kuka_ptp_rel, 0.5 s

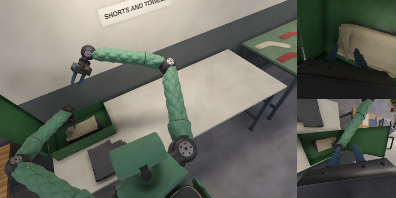R joints 113 36 -83 92 -48 70 -120, 768 3 619, 0 71 -71, 0 71 71, 39. L joints 101 30 -114 83 -94 85 41, 917 215 134, 6 34 -94, -19 -92 -34, 49. Torso joints 677. Base. Camera -189 79 1317, 57 -34 -75, -62 -78 -11

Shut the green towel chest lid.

L: PTP_REL {A1 0.54, A2 0.99, A3 -0.33, A4 -0.16, A5 0.04, A6 -0.33, A7 -1.18}
L: GRIP(75.5)
